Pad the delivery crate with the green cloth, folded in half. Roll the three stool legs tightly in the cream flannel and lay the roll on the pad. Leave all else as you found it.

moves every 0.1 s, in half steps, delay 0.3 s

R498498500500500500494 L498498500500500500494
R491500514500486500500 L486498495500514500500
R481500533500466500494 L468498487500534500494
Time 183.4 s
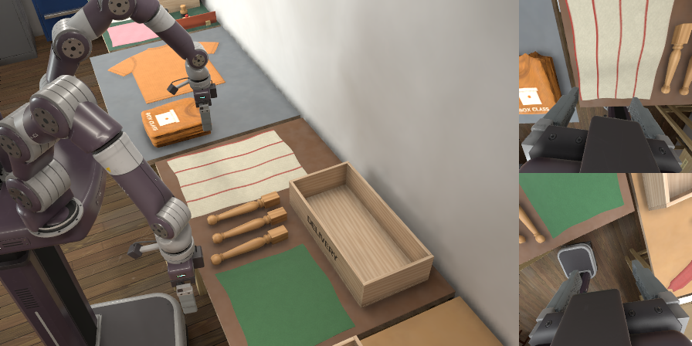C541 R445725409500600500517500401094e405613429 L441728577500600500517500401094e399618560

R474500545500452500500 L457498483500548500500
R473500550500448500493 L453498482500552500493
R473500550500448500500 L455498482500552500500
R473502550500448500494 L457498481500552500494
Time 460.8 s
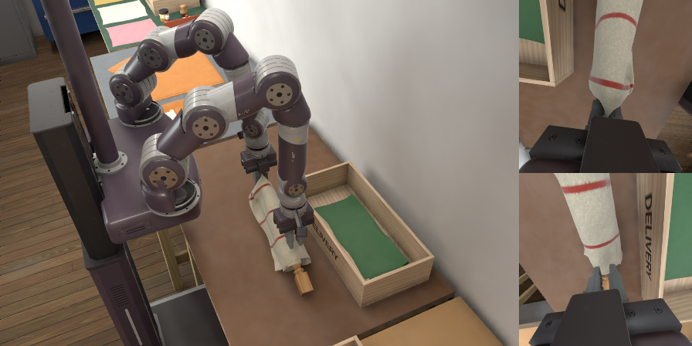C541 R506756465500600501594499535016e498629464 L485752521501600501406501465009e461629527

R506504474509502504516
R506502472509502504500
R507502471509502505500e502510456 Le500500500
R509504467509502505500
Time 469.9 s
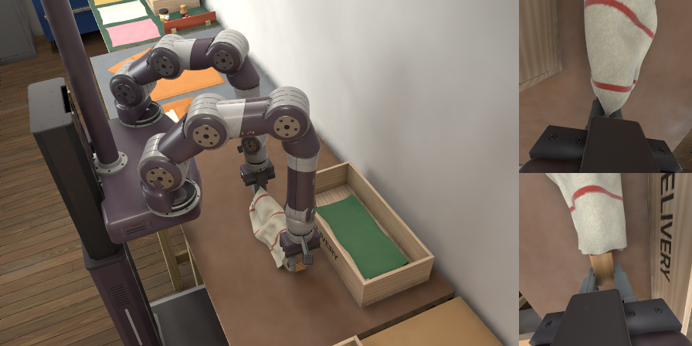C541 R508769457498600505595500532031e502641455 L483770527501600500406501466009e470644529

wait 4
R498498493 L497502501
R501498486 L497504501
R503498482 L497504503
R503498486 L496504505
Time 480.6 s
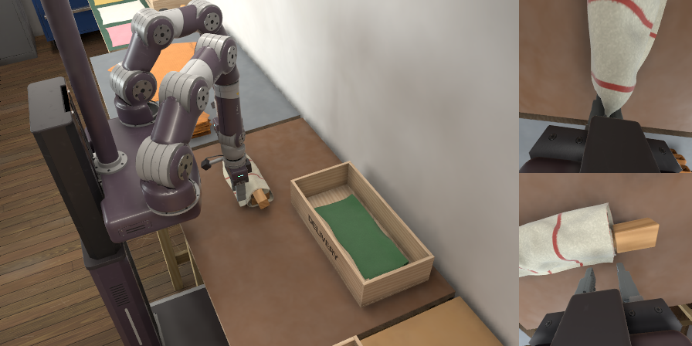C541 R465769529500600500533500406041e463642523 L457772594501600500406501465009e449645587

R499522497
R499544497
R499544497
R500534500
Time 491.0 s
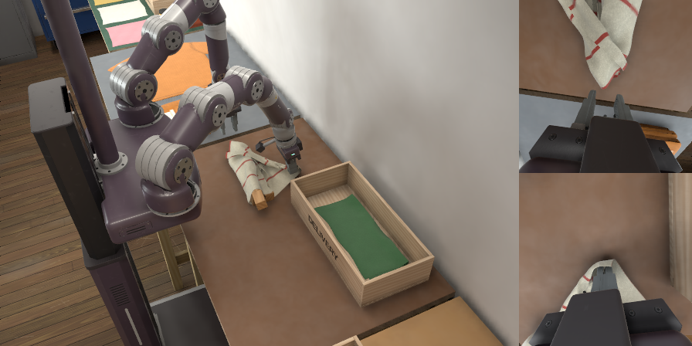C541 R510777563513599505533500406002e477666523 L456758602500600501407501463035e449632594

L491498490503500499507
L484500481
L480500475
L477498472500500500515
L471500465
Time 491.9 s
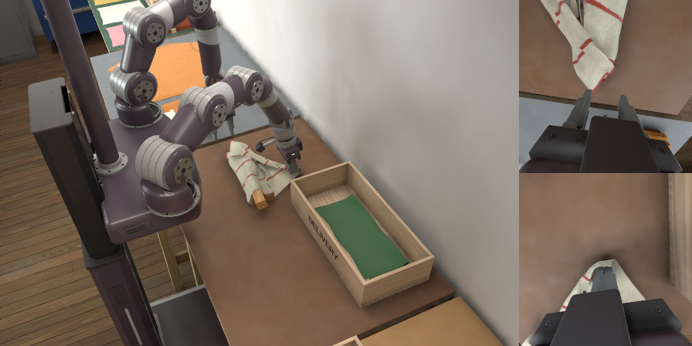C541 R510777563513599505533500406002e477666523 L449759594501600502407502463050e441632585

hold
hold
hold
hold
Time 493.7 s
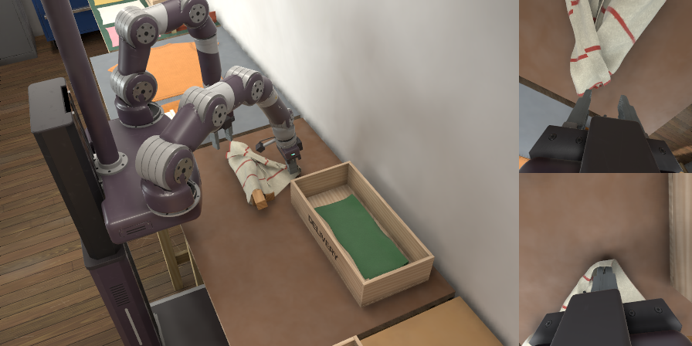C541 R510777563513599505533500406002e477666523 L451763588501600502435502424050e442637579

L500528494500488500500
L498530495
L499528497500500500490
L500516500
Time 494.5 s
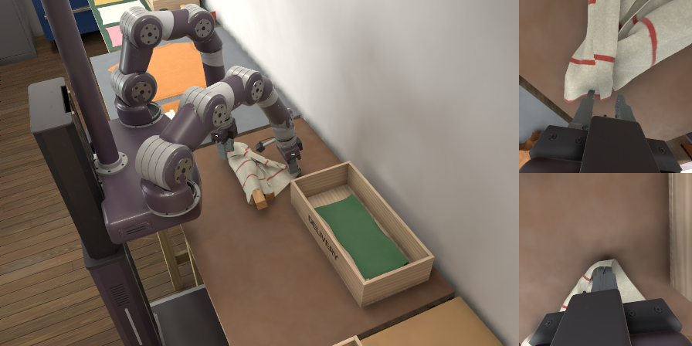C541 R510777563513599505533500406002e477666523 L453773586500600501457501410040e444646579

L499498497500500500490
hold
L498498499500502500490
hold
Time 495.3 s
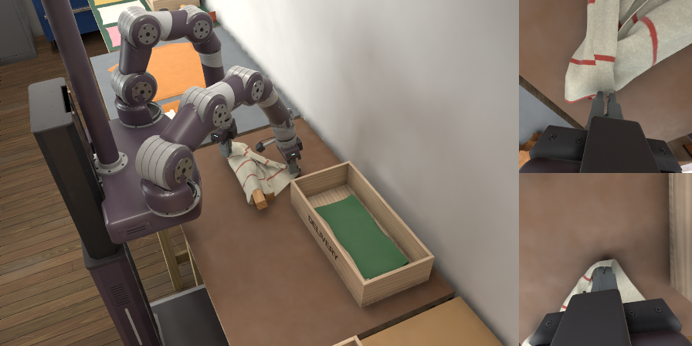C541 R510777563513599505533500406002e477666523 L453773586501600501457501410010e443646578

L499498497500500500500
hold
hold
hold
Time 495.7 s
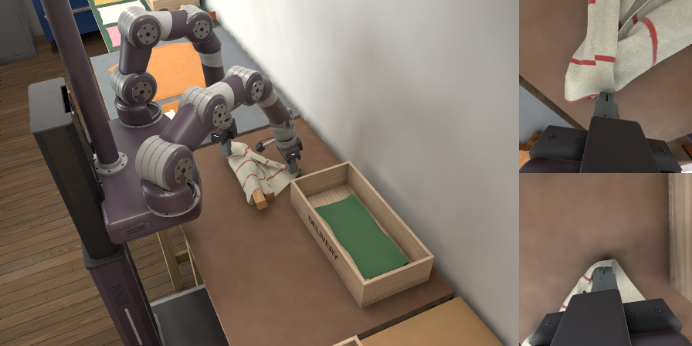C541 R510777563513599505533500406002e477666523 L453773586501600501457501410002e443646578

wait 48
R500492496 L502480501500504500500
R500488494 L505462504500510500500
R501484492 L507452509503516499500
R502480490 L512452513503520499500
R503478488e500490496 L519452518505526498500e504458506
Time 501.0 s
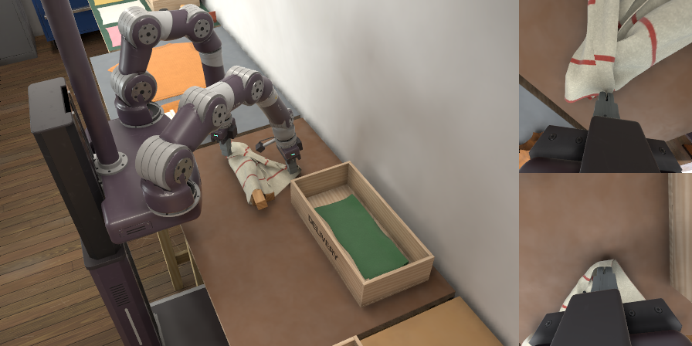C541 R510776563514599505533500406002e477664523 L454770587501600501455501411002e444642579

R505478487 L525454525505530498500
R508478484 L534464533505532498500
R511482483 L543474538503534497500
R511484483 L549484540503534497500e523492524
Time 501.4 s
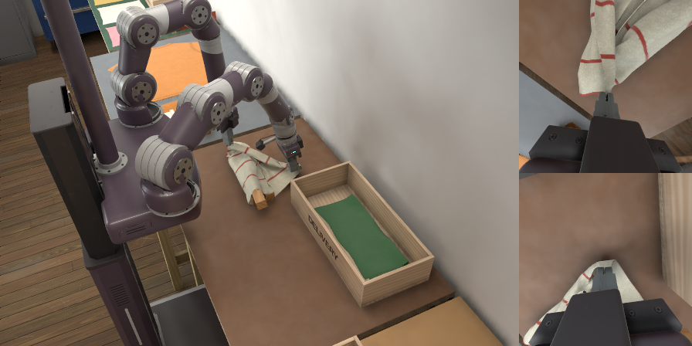C541 R510773561514599505534500406002e478661521 L457760590503600504441505420002e444633579

R511488483 L550494543503530497500e509508514
R510492485 L550504541504528495500e511520515
R511498487 L549514539505526493500
R513504490500498500500 L548524536505522493500
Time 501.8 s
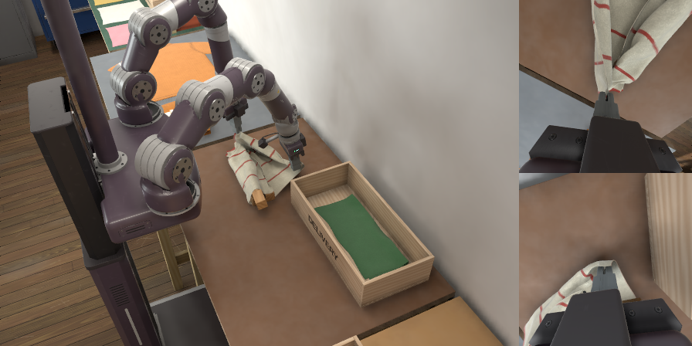C541 R513769558513599505534501406002e479657519 L466755599505600505423507437002e448631584

R512506492 L551528535505520493500
R511508494501498498500 L548532532504518495500
R511510494 L545532528504514495500
R510510495500498496500 L542532525502510494500
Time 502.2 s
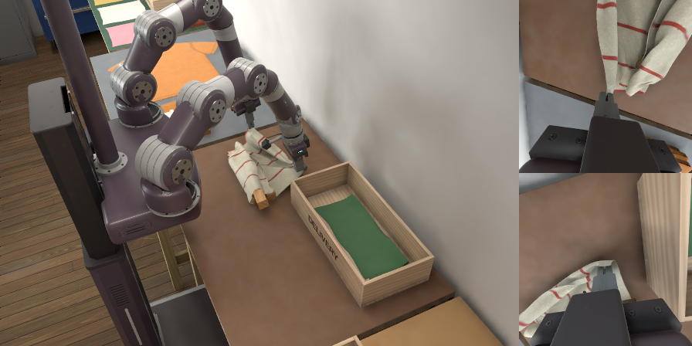C541 R515769555513599505534500406002e481658518 L477759608510599506413512452002e452638588

R510512497 L539534522502508494500
R510514497501498496500 L537536521504506495500
R511514498 L538534519504504495500
R514514501 L535530516
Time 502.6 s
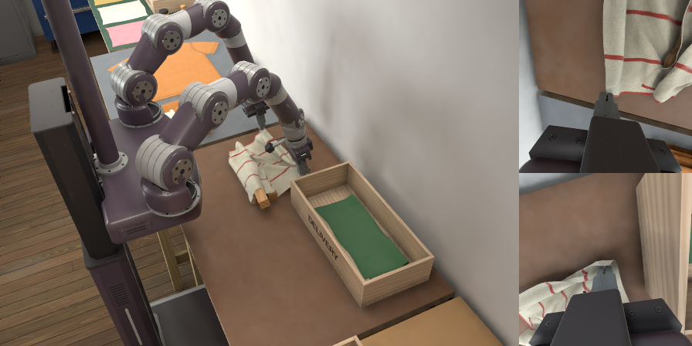C541 R518772555515599505535500406002e482661518 L487767615514599506409515461002e455648591

R518512503501500498500 L532526512501500496500
R520510504 L528522511
R517508505 L525516508
R512504503 L516508504
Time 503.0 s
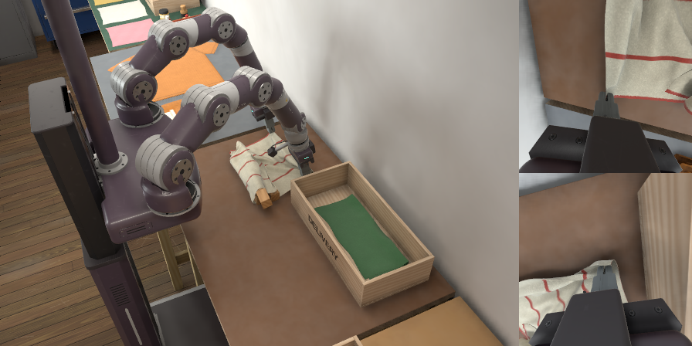C541 R521776555516599506536500407002e483665518 L495774619516598507408517464002e459658593

hold
hold
hold
hold
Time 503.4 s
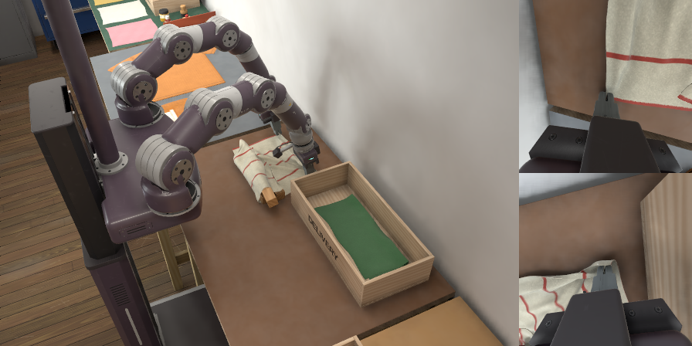C541 R524778556516599506536500407002e484668518 L500777621517598507409518464002e460662593

R507498498501500496500 L501498498
R516496498503500493500 L502500501501500498500
R519494495504498491500 L504500501
R519494495504500491510 L504500501501500498505
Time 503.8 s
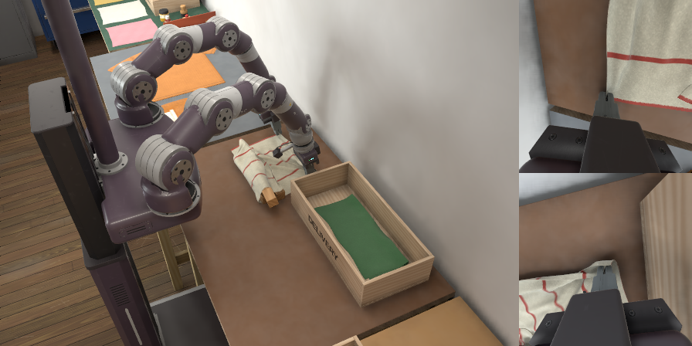C541 R524777556517598506536500407002e484668518 L499777621517598508409519464002e460662593

R517496496503500493505 L504498500
R514498497502500494500 L504498500501500498509
R510500497501500496506 L504498500
R505500498501500496518 L502498501500500500509
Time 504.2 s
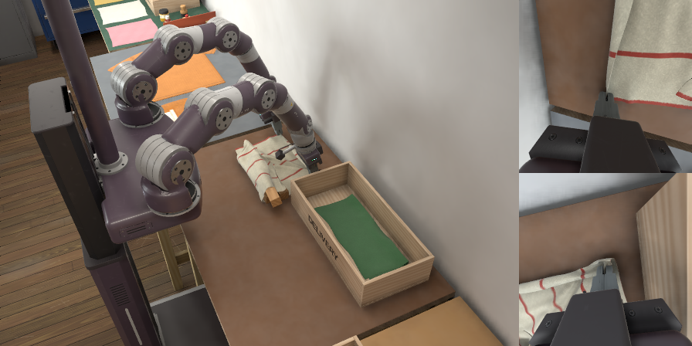C541 R529777556523597509536500407012e485668517 L500778622518598508409520464004e460663593

R504500500 L502498501
R504500501501500498505 L504498500502500501508
R506498500 L510496502
R511496500501500498503 L514494503500500500505
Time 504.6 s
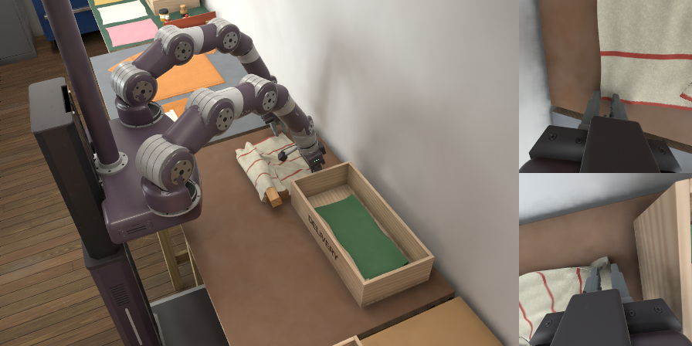C541 R531777556525596510537500407022e485669516 L501778622518598508409520464022e460663593

R513490501500500500500 L512488502
R508480501499498502500 L511480500
R494458498497492503500 L498462493499500502500
R479440494496486505500 L484448487499500504500
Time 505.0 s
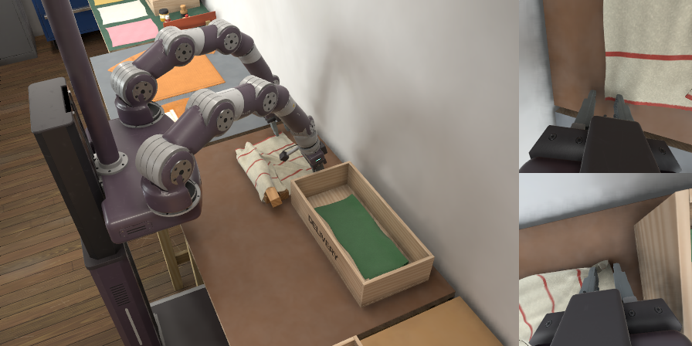C541 R533777557526596510537499407030e486670516 L504778623518598508409520464035e461664593

R466438489493478506500 L470446484498500506500
R455448483492468505505 L462456481498500506503
R449466478492454505500 L453470477498500506500
R444480472492446505500 L447482477497500507503
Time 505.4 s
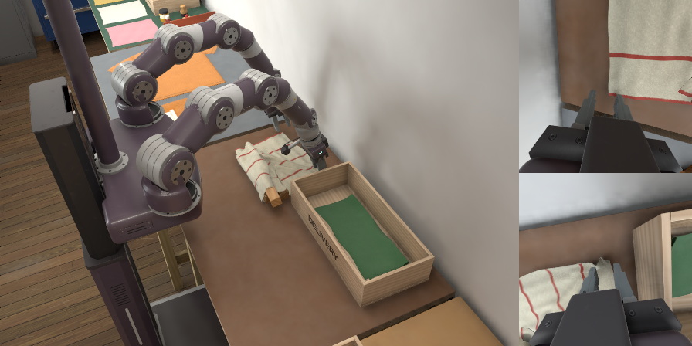C541 R531768557523597509544498410030e485659515 L503769622516598508409518464035e460655592

R441486469489442506503 L443486476497500507500
R441488469489438506506 L441488475497500507500
R440488468490438505500 L440488477497500507500
R440488468490438505503 L440488477497500507504
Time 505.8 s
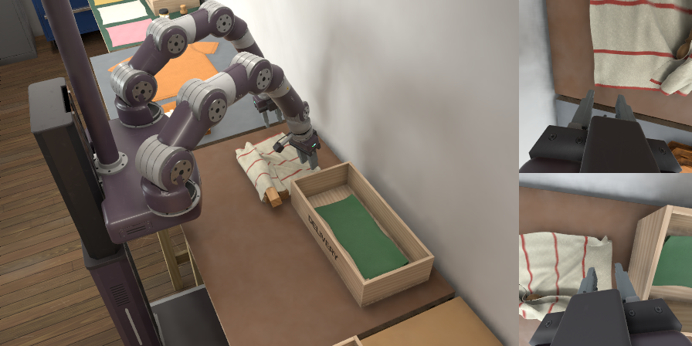C541 R520761552516598510572495430038e482648513 L493764617512599506408513464041e456646591

R440490468489440506500 L441490475497500507500
R440490466489440506503 L443490476497500507503
R440490466490438505500 L443488476498500506500
R442488467492438505503 L443488476498500506500
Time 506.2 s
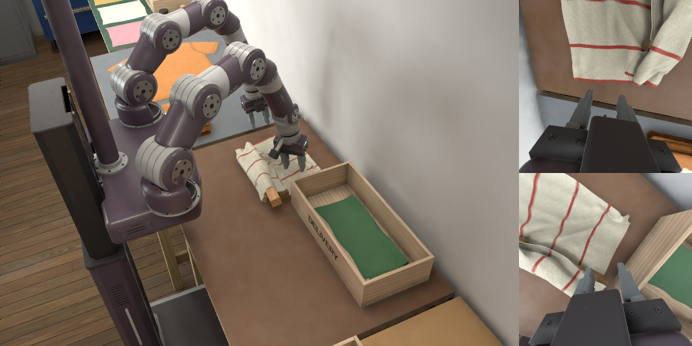C541 R508759545509599508595494470044e478641512 L480761613508600504407509463045e452641590

R442488467489440506500 L441488475497500507500
R446488468490444505500 L445490476497500507500
R465492480494466504500 L467492485
L490496494499500502503
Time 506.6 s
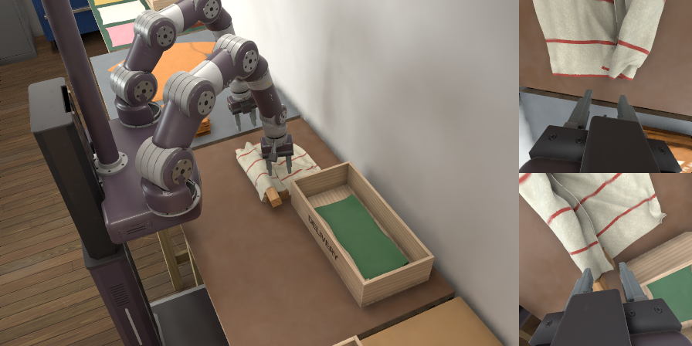C541 R495757538503600503599497516050e473636511 L468759608504600502407504463048e447636590

R499500497499498502500
hold
hold
hold
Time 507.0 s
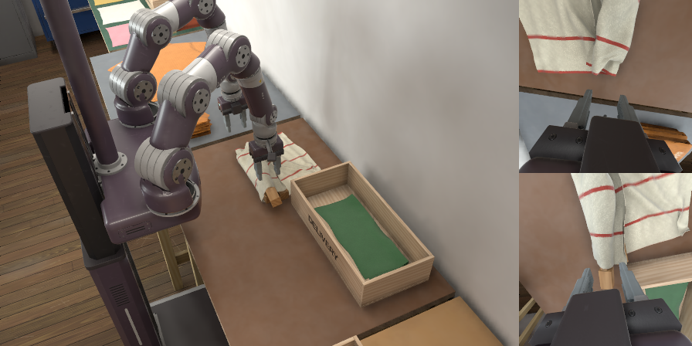C541 R489755535500600500593500536050e472635511 L462758605501600501407501463051e446634590

hold
hold
hold
L499498497
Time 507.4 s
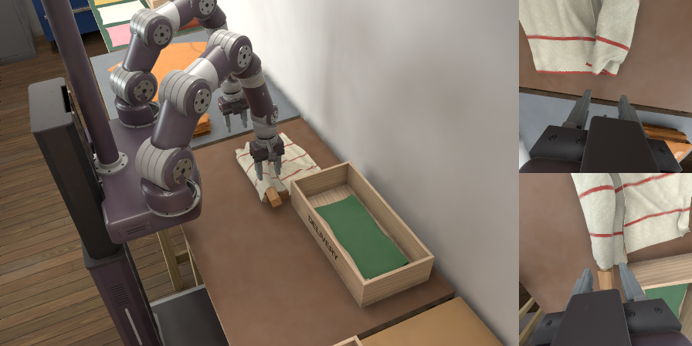C541 R489756535500600500593500537050e472635511 L462758605501600501407501463051e446634590

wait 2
R501498498 L501496498
R504498500 L504498500 B498500500
R509498499 L509498499 B495501500
R513498501e512500507 L513498501e501502498 B492501500
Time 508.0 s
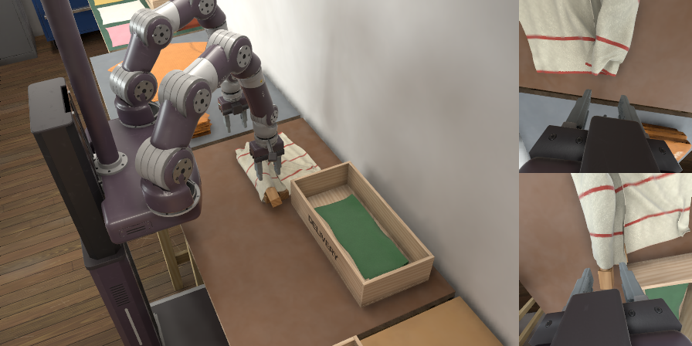C541 R490756535500600500593500537050e472635511 L462758605501600501407501463051e446634589

R516498502 L516496502 B490501500
R521498502 L520498504 B488502499
R526498504 L525498503 B487502499
R526498506 L526498504 B486502500
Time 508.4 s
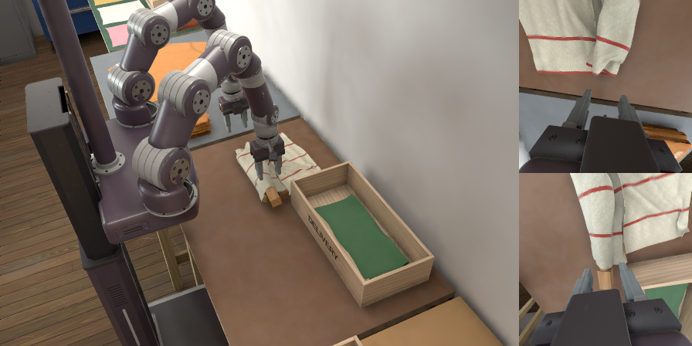C541 R490755535500600500593500537050e471635511 L462758605501600501407501463051e444635588

R528498505 L528496505 B485502500
R528498505501500498500 L526498504 B485502499
R526498506 L526498506 B485502499
R525498503 L526498506 B486502500
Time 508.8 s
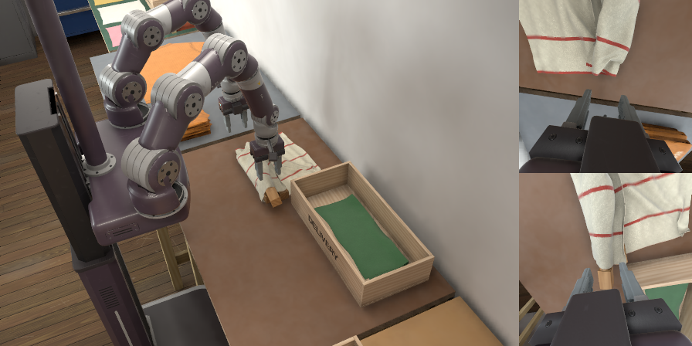C541 R490755535499600500593501537050e468637509 L462758605501600501407501463051e441637586

R525498503 L525498503 B488502500
R520500503 L521498502 B489502500
R516500502 L516498502 B491501500
R510498502 L510496502 B494500499
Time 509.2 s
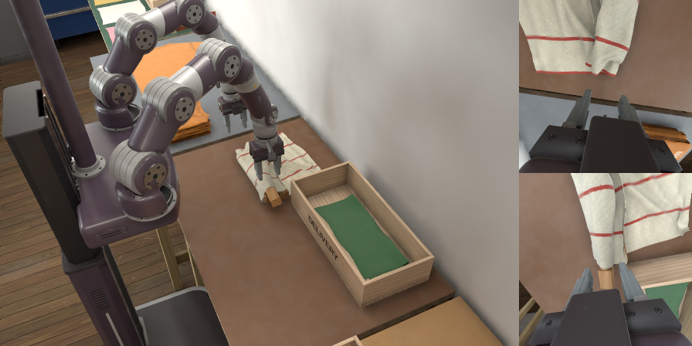C541 R490755535500600500593500536050e465639507 L462758605501600501407501463051e437639584

R505498498 B496500499
R503498497 L503498499
hold
hold
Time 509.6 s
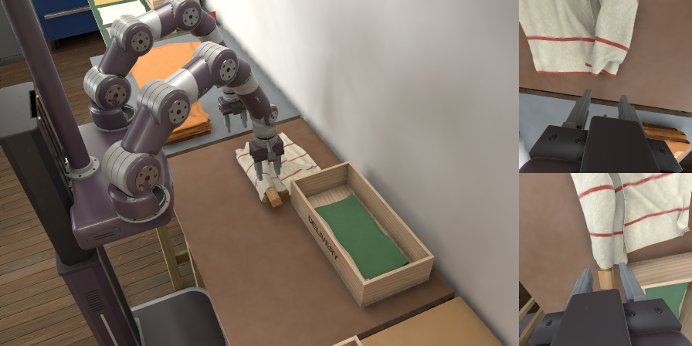C541 R489756535500600500593500536050e463640506 L462758605501600501407501464051e435639583

hold
hold
R502502479 L513502501
R504504461 L526506504
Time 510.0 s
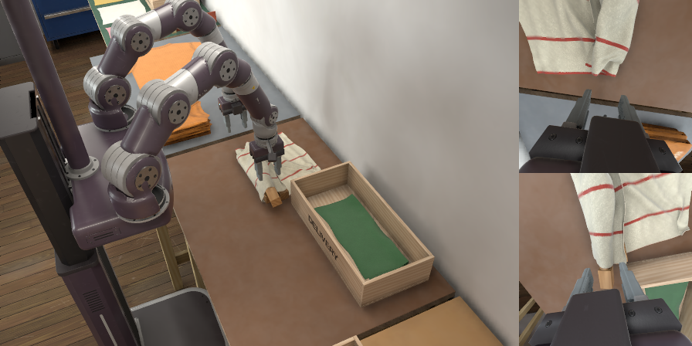C541 R490755535500600500593500536050e463640506 L462758605501600501407501464051e435639583

R507506453 L533508504
R509506454 L535508505500500500500
R507506453 L533508504
R506506457 L531506503498500499500
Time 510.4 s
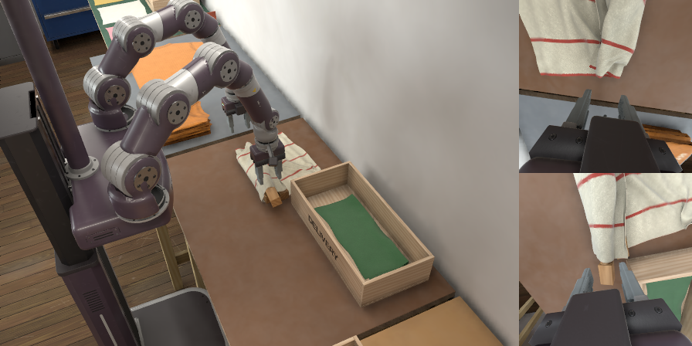C541 R491756529500600500593500536050e465639503 L467760606501600501407501464051e438642584

R504502474 L519502501
L504500500500500500500
hold
hold
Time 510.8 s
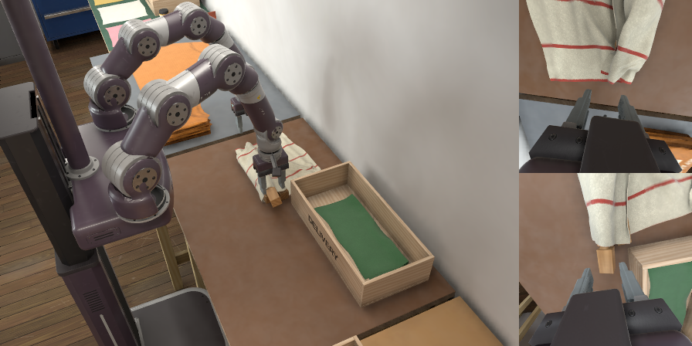C541 R492758521500600500593500536050e467638499 L473762607500600500407500464051e441647584

R498510495503504486500 L495508485500500500494
R498520493508510473500 L493520474500500500489
R498522495511510472500 L492526471
R496522499511508476500 L490528475
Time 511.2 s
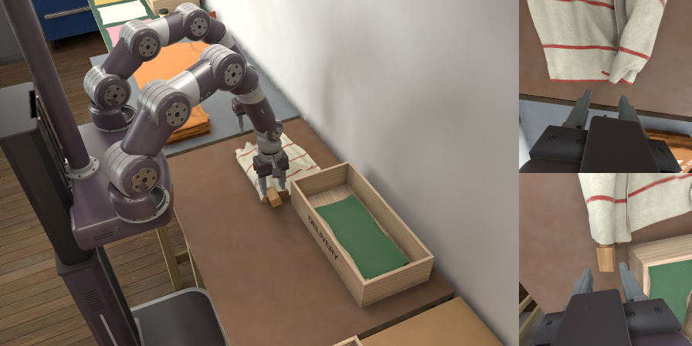C541 R492759520504600501594496535050e467638499 L473762606500600500407500464045e441647583

R498526499506506485500 L493528484
R501528498 L498528493
R506528500501500498500 L499530497
R508528501 L500530500
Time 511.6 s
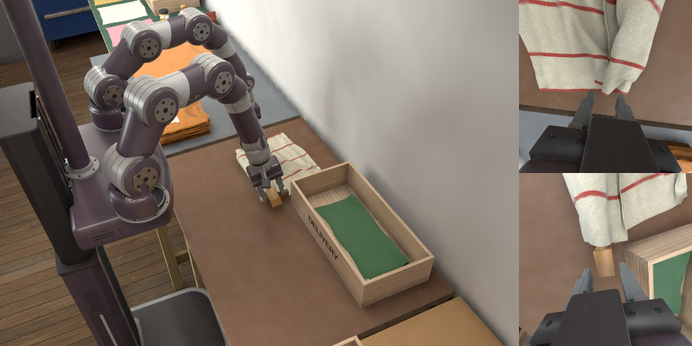C541 R492764520521598506593478528050e459644497 L472769602500600500407500464040e443651582

R503516499 L498518499
hold
hold
R499498497501500498488 L499496497501500498490
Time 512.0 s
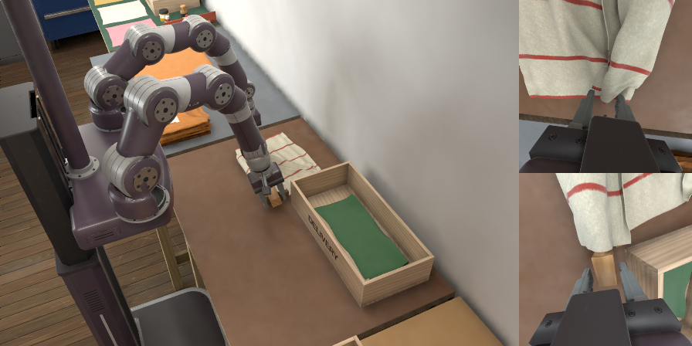C541 R493770520521598506593478528050e460650497 L472775602500600500407500464040e444656583

hold
hold
hold
R498498499500500500487 L499498497500500500490
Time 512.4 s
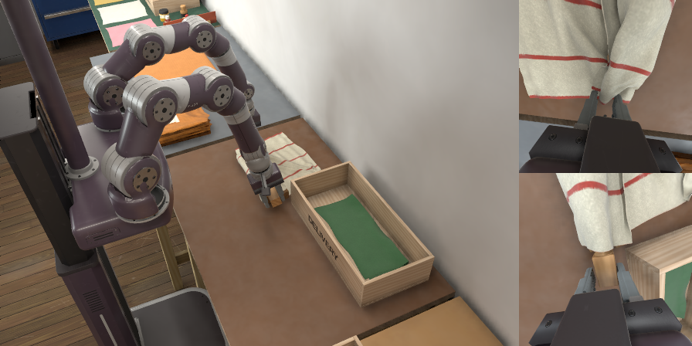C541 R493770520522597506593477528038e459650496 L472775602501600500407501464030e444656583

hold
hold
R499498497500500500490 L498498499500500500490
R499498497500500500490
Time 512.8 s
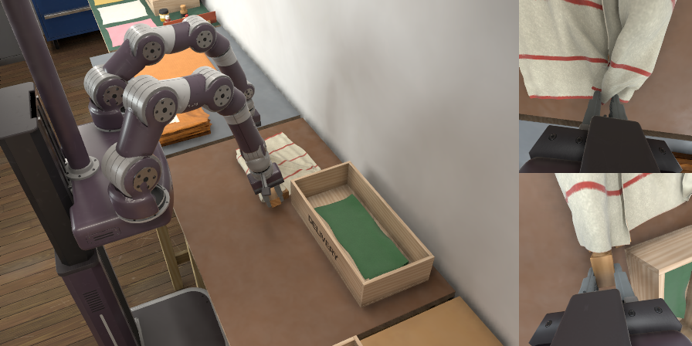C541 R493770520522597506593477528031e459650497 L472775602501600500407500464020e444656583

R499500497500500500490
hold
R497498497 L499498497502500501495
L499498497502500501495
L499498497500500500500
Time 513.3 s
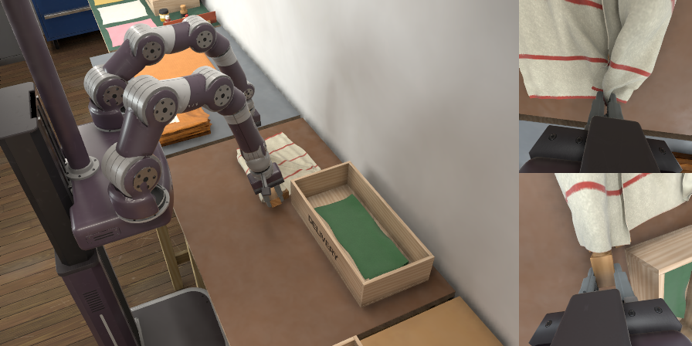C541 R493770520522597506593477528031e460650497 L472775602500600500407500464010e444656583

hold
hold
hold
hold
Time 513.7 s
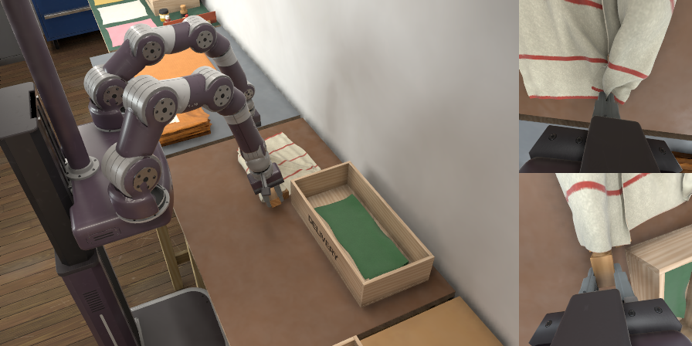C541 R493770520522597506593477528031e459650497 L472775602500600500407500464003e444656583

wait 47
R496482499500500504500 L494478498
R493464497501500509500 L488458498
R486460492501500509500 L481452495
R480466490501500509500 L473456492
R468474488500500511500 L464462488
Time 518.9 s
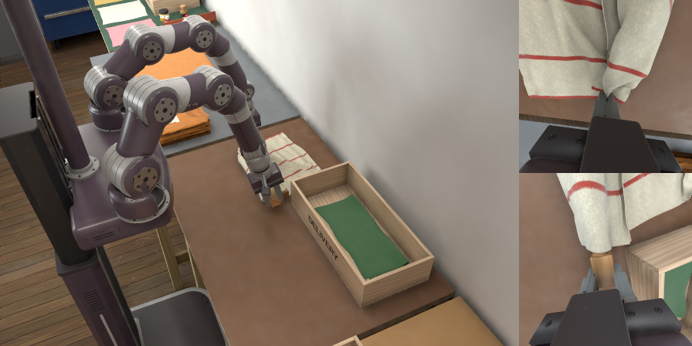C541 R493767521520598506594479528031e462645498 L471772602500600500407500464003e443652582

R460482487500498511500 L457470483
R454492485500498511500 L453480482
R453502484500498511500 L449492482
R451514481498498510500 L447504482
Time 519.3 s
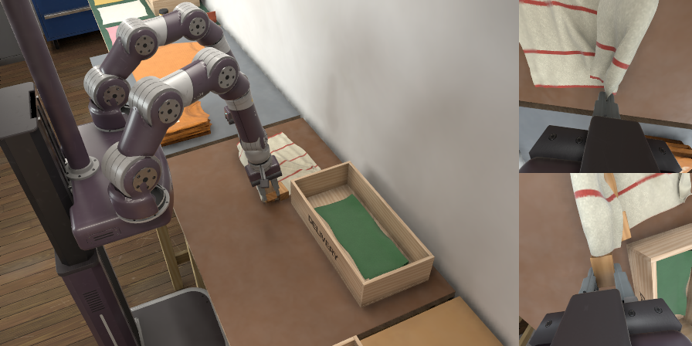C541 R488761519513599506595486529031e464637499 L465763600501600500407501464003e438642581

R451522481499496508500 L447514482
R453528482499496508500 L450522481
R457530483500498506500 L451526481
R461534485500498506500 L457530483
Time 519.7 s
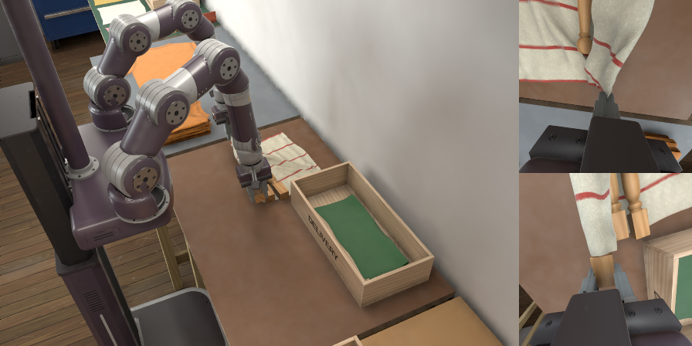C541 R479762516506600505595493530031e465637502 L454763596501600500407501464003e435640582

R465534486499496504500 L461532485
R466534487499496504500 L463536486
R468532488500498504500 L466534487
R479518492e508518507 L479520492e491520501
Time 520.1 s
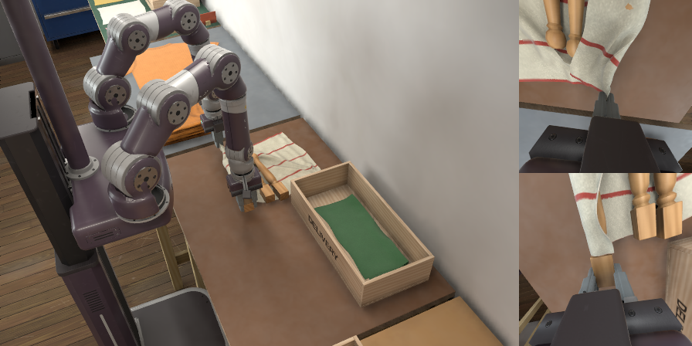C541 R471769513501600504595498532031e464643505 L444769593500600500407500464003e434644584

Re496508494
hold
hold
R499500497 L499498497
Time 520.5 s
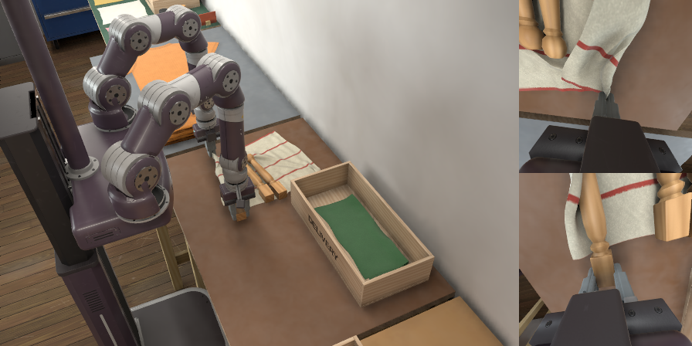C541 R466775512499600503594500534031e464647506 L439776591500600500407500464003e432649585

R499500497
hold
hold
hold
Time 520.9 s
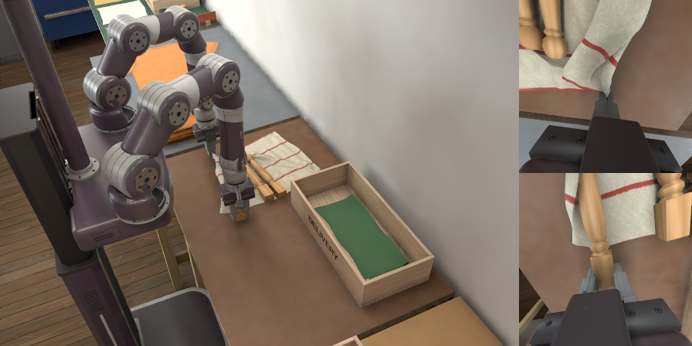C541 R466775511499600503594500534031e464647506 L439775591500600500407500464003e432649585

R499498504 L499500497500500500509
R498498512 L500502500500500500520
R499500515 L500502500
R499500515 L498500499500500500507
R499500519 L497492497
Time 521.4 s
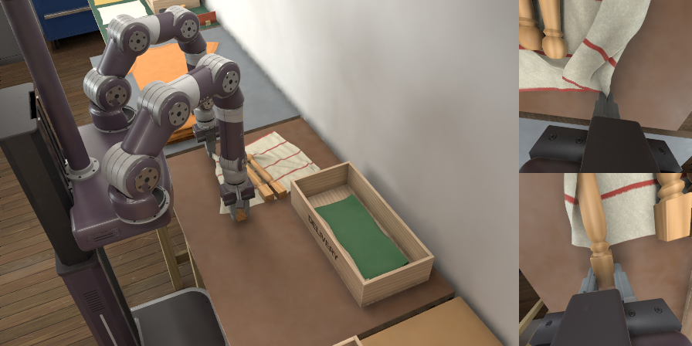C541 R466775512499600503594500534031e463647507 L439776591500600500407500464023e433649585

R497500525 L496482499
R495498535 L496468500
R495498541 L493456502
R492500542 L489452502
